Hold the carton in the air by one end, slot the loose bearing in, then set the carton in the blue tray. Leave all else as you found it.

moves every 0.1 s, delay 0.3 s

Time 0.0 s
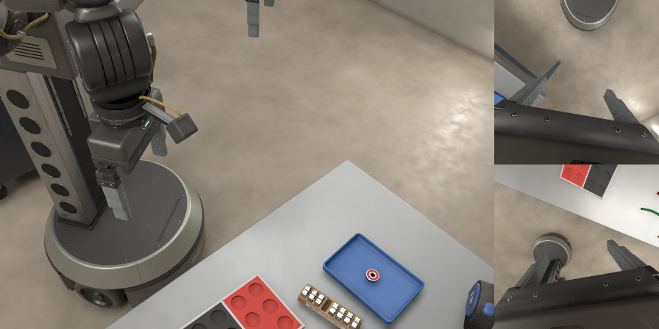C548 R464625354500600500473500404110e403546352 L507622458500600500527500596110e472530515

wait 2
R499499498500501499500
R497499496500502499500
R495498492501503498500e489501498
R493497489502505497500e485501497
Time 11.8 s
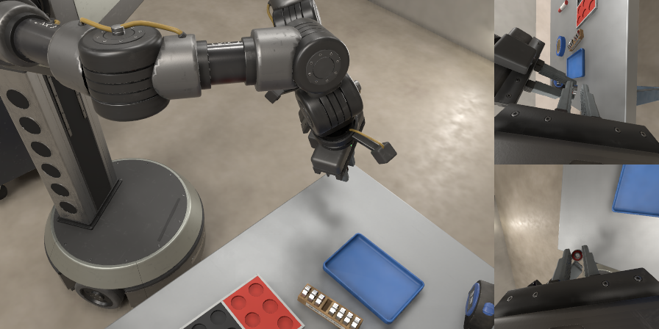C548 R545655388529593524459535416021e463588368 L540654390520543412490590541016e507597506

hold
L500500500500500499484
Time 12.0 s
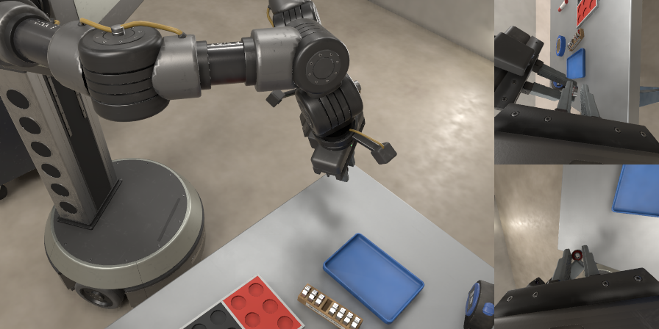C548 R545655388529593524459535416021e463588368 L540655389520543412490590541016e507598504

hold
hold
hold
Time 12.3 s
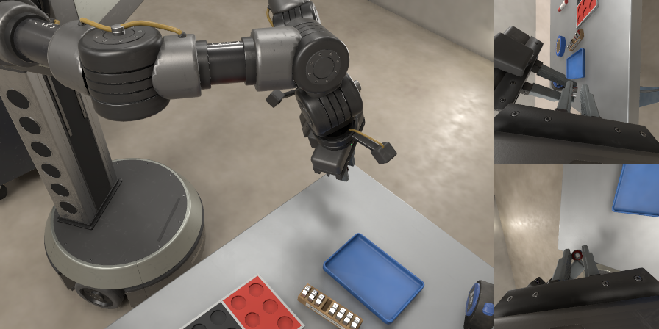C548 R545655388529593524459535416021e463588368 L540655389521543412490590541016e507599504

hold
hold
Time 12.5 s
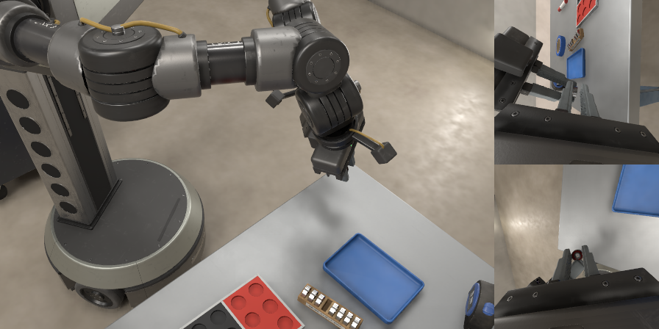C548 R545655388529593524459535416021e463588368 L540655389521543412491591541008e506599504

hold
hold
R500499500500500500513
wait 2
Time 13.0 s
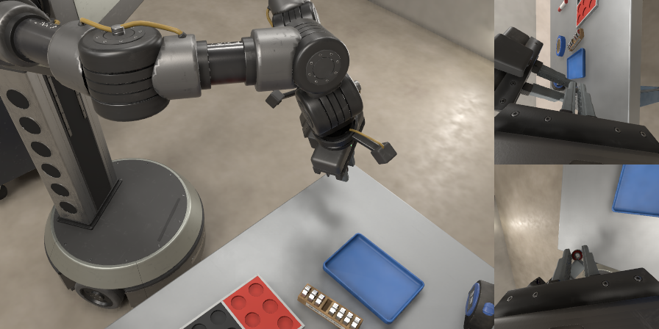C548 R545655388529593524459535416021e463588368 L540655389521542412491591541006e506599504

hold
R502502495499500500500 L496497505
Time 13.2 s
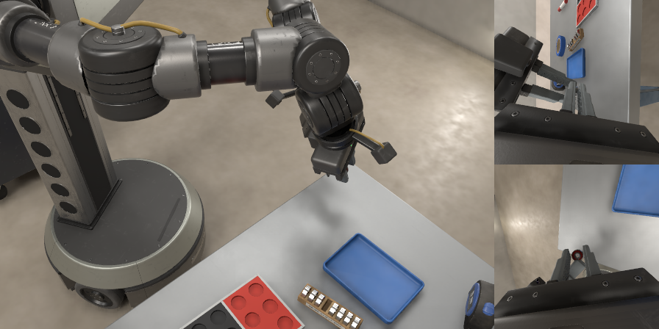C548 R545655388529593524459535416032e463588368 L540655389521543412491591541006e506599504

R506504487497501499500 L489492513
R503507472493503498503 L482487521500500503500
R492508457488506497500 L479482527499499507500e510471526
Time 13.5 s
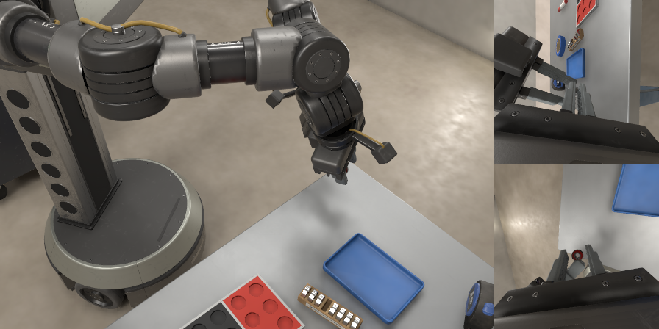C548 R545655388529593524459535416034e463587368 L540655389521543412490590541006e506599504

R480507445485508495503 L483483524498498512500
R473506441483509494500 L491487515497497517500
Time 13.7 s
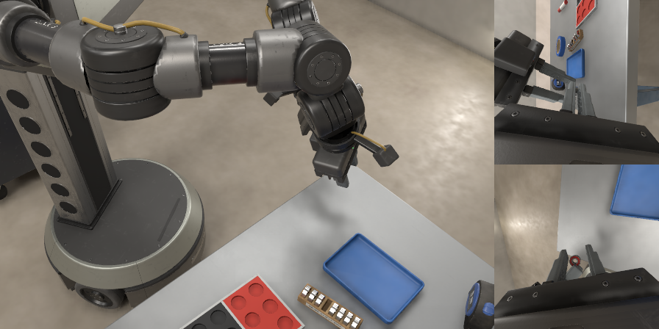C548 R546656385530593522459534415034e464588369 L538654391521543412490591541006e508596506

R472506440483509494500 L499491506496496519500
R473507442483509495500e468499473 L506493502496496520500
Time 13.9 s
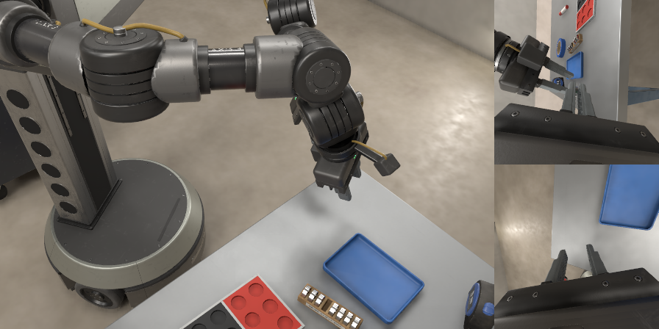C548 R546658378532594515456528415037e462588366 L534651396520543412487590541006e510591512

R475506446484508496503 L508495502496496518500
R477504452485507496500 L507495502497497517500
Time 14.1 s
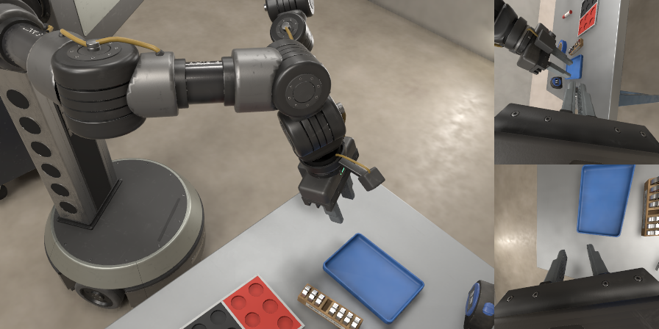C548 R540659366536593502452520415039e455589359 L532648399517543411476589539006e511588516

R481503462488506496500 L504495501497497513500
R485503471491504497500 L503496500498498510500
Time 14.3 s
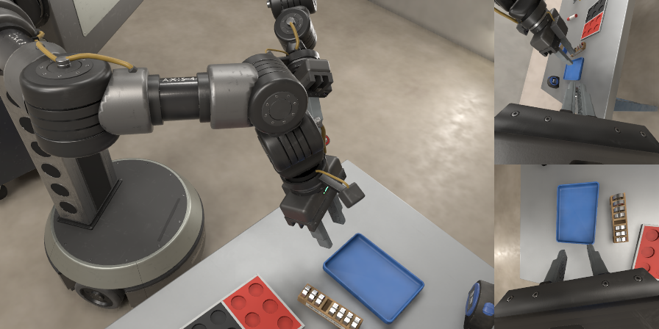C548 R535660355539591489448513416039e448589353 L533647400514543411464586535006e512590518

R491502482495503499500 L501499500499499506500
hold
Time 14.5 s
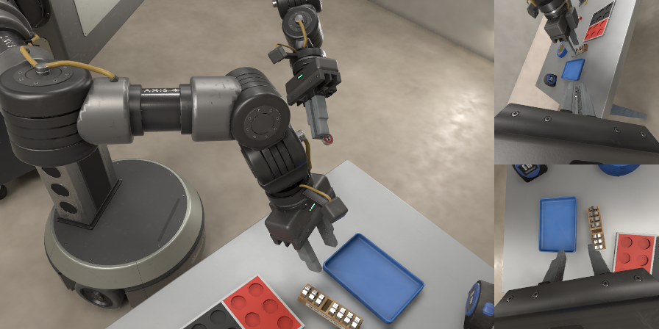C548 R531661345541589478444506417042e443589349 L534646400511542410453582532006e513592519

L501499501
hold
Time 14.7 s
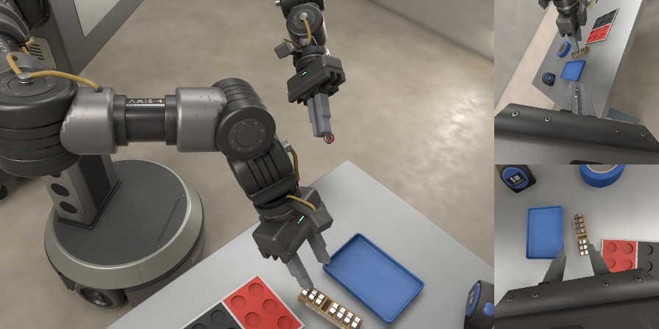C548 R527662339542586471441502419042e440590347 L535645400510542410446579530006e513593520

hold
R500509500 L501499500499499504500
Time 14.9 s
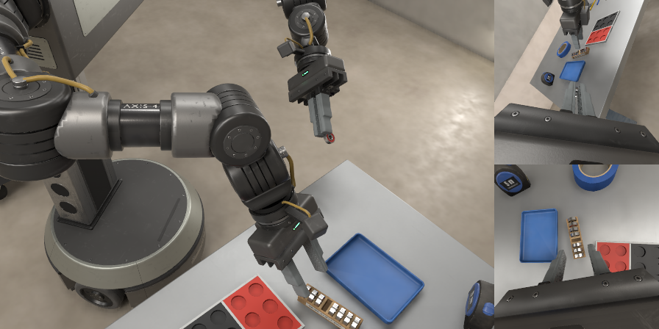C548 R526662336542585469440500420042e439590346 L535645400509541409444577530006e514593520

R500518501 L502497500498498509500
R500526501 L504496501498497512500
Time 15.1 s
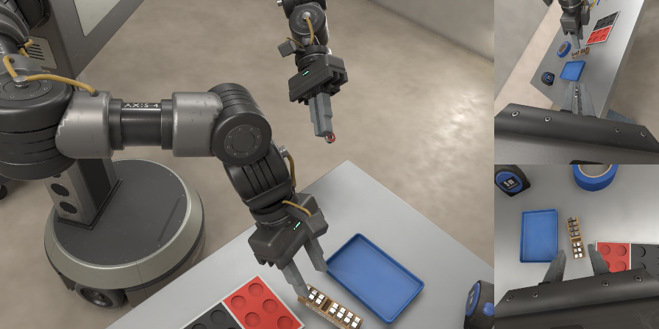C548 R527662336542585469440500420042e439590346 L535645400509541409444577530006e514593520

R501526501 L505496501498497513500
R500522500e501510500 L504496501498498511500
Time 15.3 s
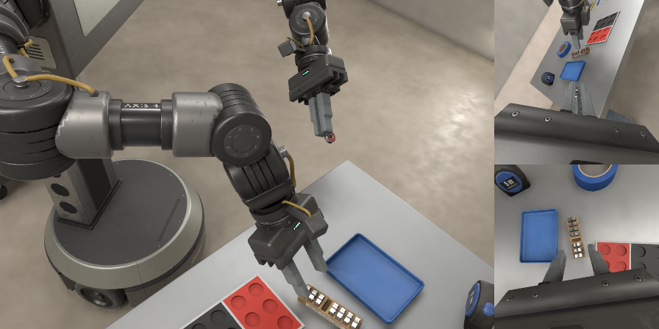C548 R527663336542585469440500420042e439591346 L535644400509541409443577529006e514593520

R499514500e500505500 L503497501498499508500
R500506500e499502500 L502498501499499505500
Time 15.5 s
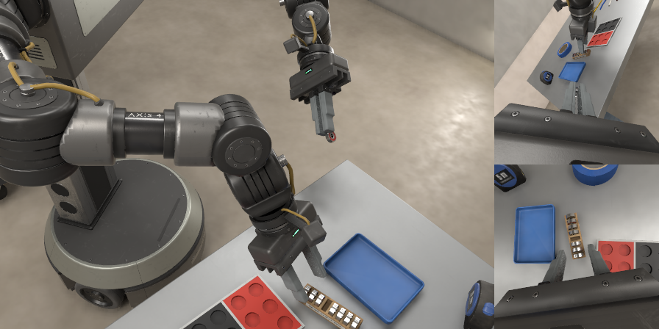C548 R527668337542585469440500420042e440594346 L536644400507541409437572527006e514595521

Re499501500
hold
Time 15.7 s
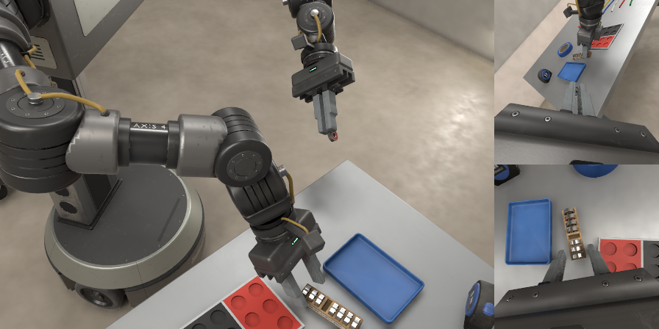C548 R527673337542585469440500420042e440596346 L537643400505540408430567525006e514596522

R500500501500500500477
hold
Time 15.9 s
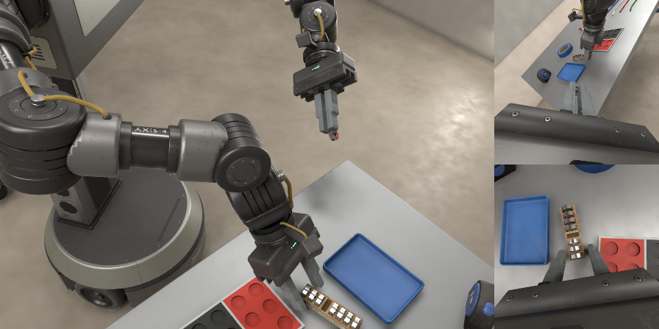C548 R526674337542585469440500420042e440597346 L537643400504539408428565524006e515597522

hold
hold
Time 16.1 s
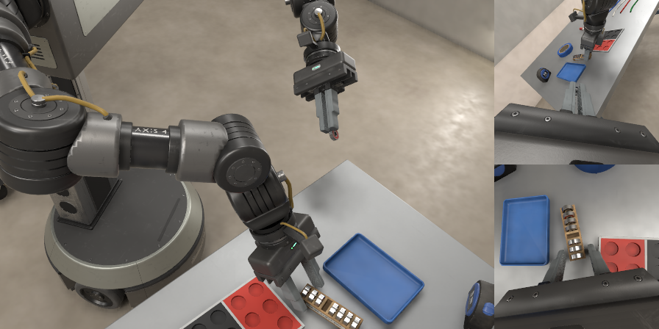C548 R527674336542585469440500420042e440597346 L537643401504539408427564524006e515597522

hold
hold
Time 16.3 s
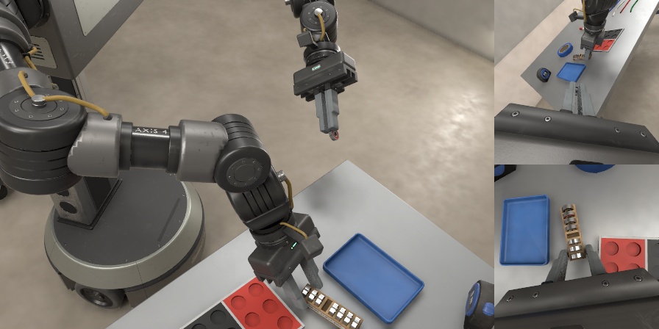C548 R527675337542585469440500420028e440597346 L537643401504539408427564524006e515597522

R500488500 L501498500499499503500
R500475502500499499500 L502497500498498507500
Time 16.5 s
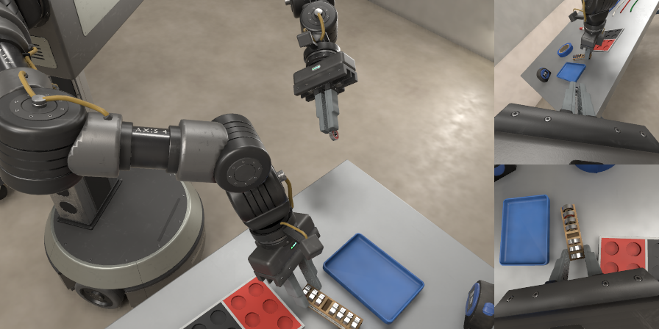C548 R527675337542585469440500420027e440597346 L537643401504539408427564524006e515597522

R502462510499496499500 L504496501497498511500
R504459522498493499500e497478502 L505494502497497514500
R508463537498488498500e501479504 L506494502497497516500
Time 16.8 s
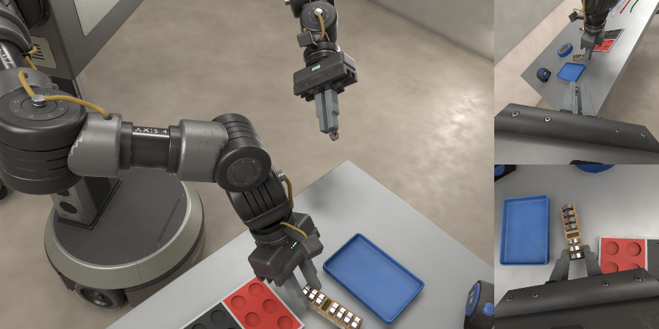C548 R527674337542585469440500420027e440596346 L537643401504539408427564524006e515597522

R510472547498485498500e503483505 L506494502497497517500
R511480553498482497500e506488506 L506495501497497517500
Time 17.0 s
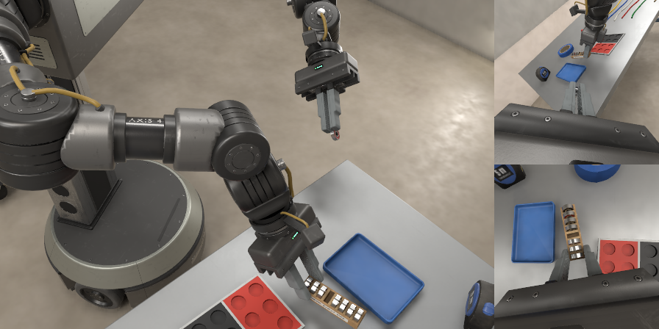C548 R527667338543585469442500419027e439593346 L538642400503538407422558521006e515599523

R512483555498482497500 L506494500497496516500
R511485556498482497500 L506494501496496516500
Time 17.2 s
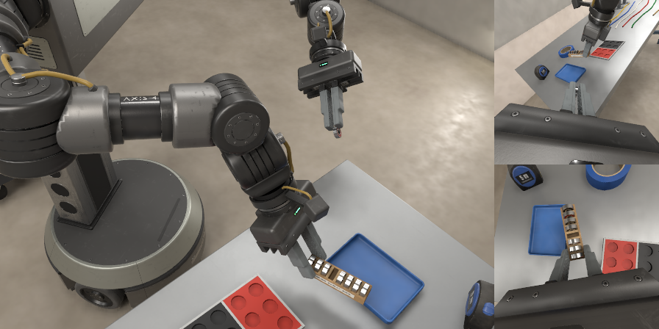C548 R528659344546584471448500415027e439589347 L539641401501536407415550518006e515600523

R511484555498482497500 L506493501496496516500
R510486549498483497500 L506495502497497514500
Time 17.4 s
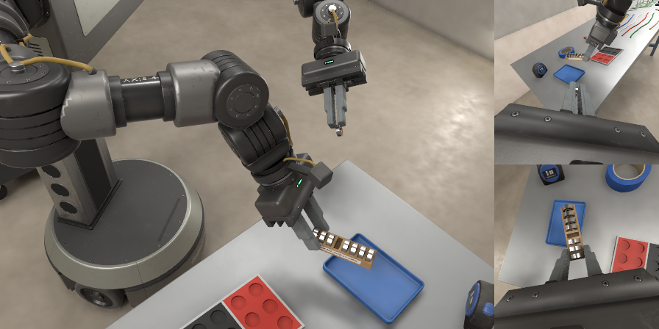C548 R530655354551583476458499409027e440586348 L541640401499534406410540516006e515602524

R509488542498486498500e510492509 L505496501498497512500
R506492532499489498500e509493508 L503496500498498509500
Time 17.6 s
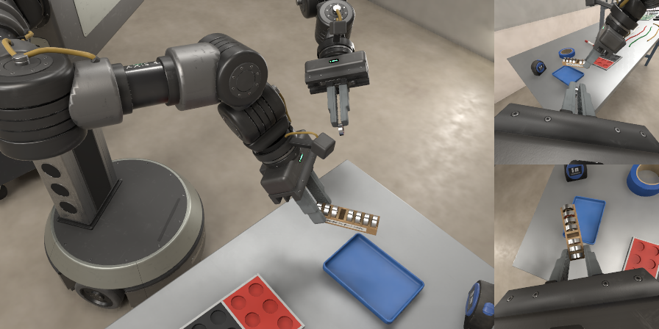C548 R533652365555581481469499405027e442585350 L542639401498532405406530512006e515604524

R504493524499492499500 L502497500499499507500
R502497513 L501499501499499504500
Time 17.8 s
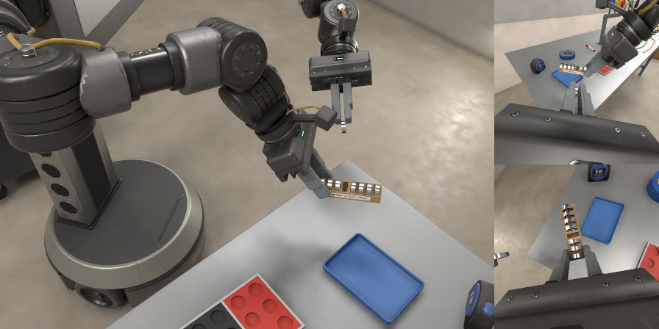C548 R534649376559580487481497402027e444584351 L543638401497529404403521510006e515606524

L500499500
R500500500
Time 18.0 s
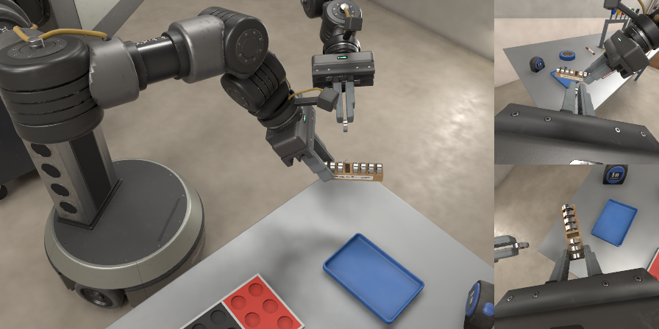C548 R536647382560579490489497401027e446582353 L544637401496528404401514508006e515607524

hold
hold
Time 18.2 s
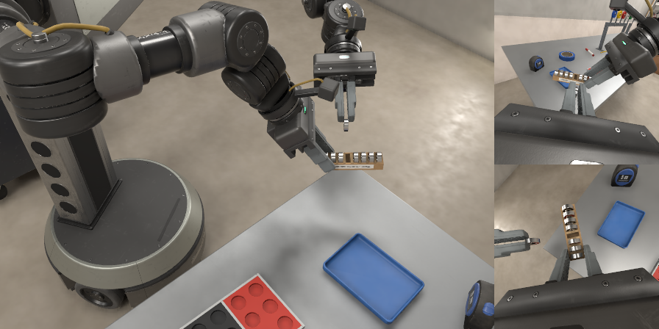C548 R536646386561579492492496400027e447581354 L544637401496527404401511507006e515608524

L499499490500501500500
L499498479500501501500
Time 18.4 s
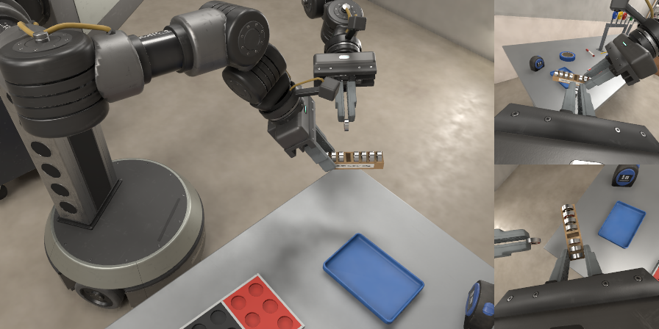C548 R537647386561579492492496400027e447581354 L544637401496527404401511507006e515608524

L499499469
L499499467
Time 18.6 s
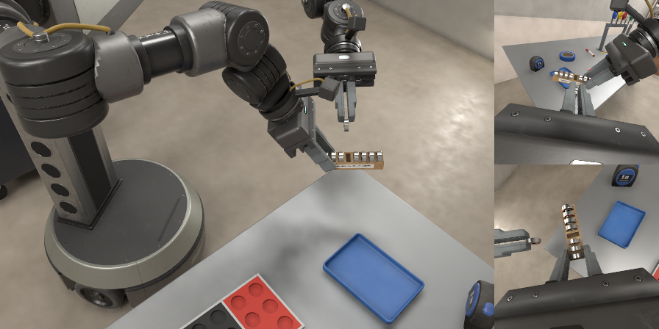C548 R537647386561579492492496400027e447581354 L544637401496527404401511507006e515608524

L498501472
L498501480
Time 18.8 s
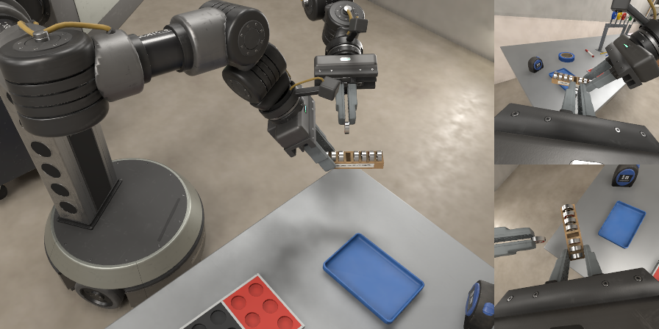C548 R537646386561579492492496400027e447581354 L544636398495527404401510508006e514608520

R500499501500500499500 L500504489
L500505495
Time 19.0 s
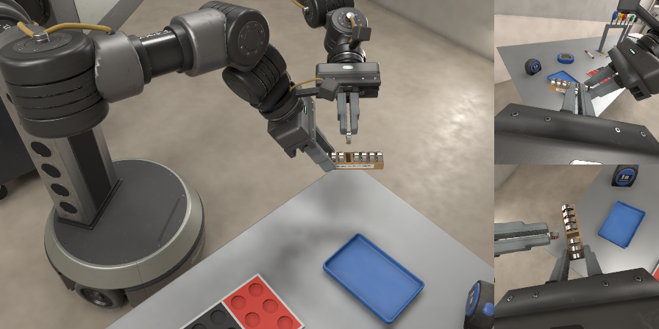C548 R537647385561579492492496400027e447581354 L544636391495527404401510508006e511609512

L500505498
hold
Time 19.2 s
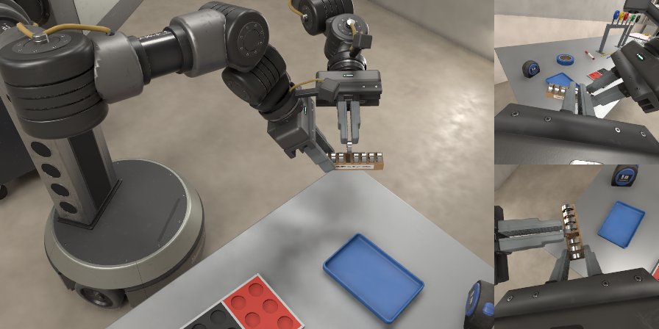C548 R536647385561579492492496400027e447581354 L544637387495527404401510508006e508609506

L498502500
hold
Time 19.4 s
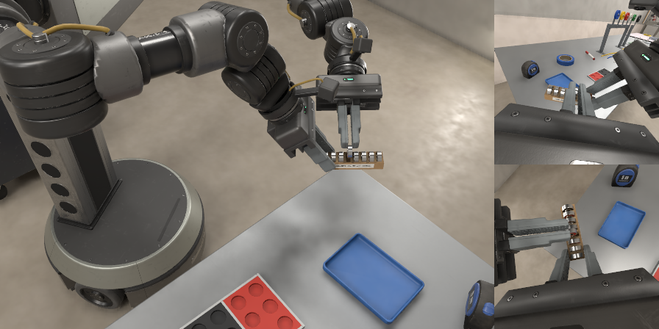C548 R536647386561579492492496400027e447582354 L544638386495527404401510508006e506610504

hold
L500500500
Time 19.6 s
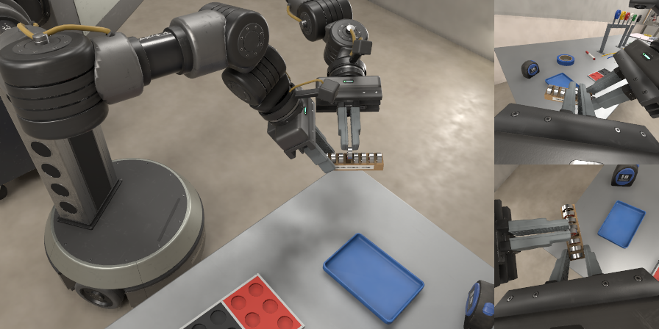C548 R537647385561579492492496400027e447582354 L544638385495527404401510508006e506610504

hold
hold
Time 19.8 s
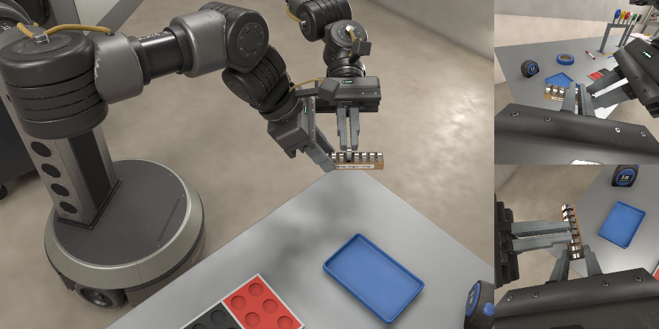C548 R537647386561579492492496400027e447582354 L543639385495527404401510508006e506611504

hold
hold
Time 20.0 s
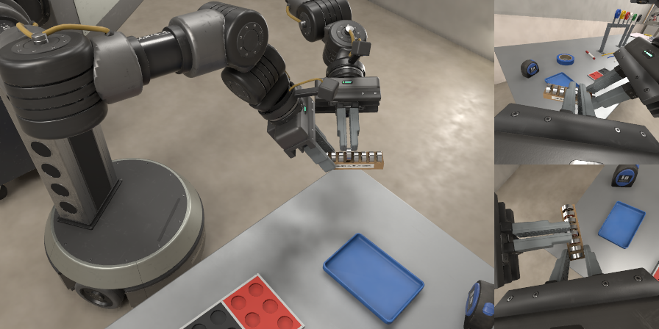C548 R537646386561579492492496400027e447582354 L543639385495527404401510508006e506611504

hold
L500500500500500500510
L500500500500500500507
hold
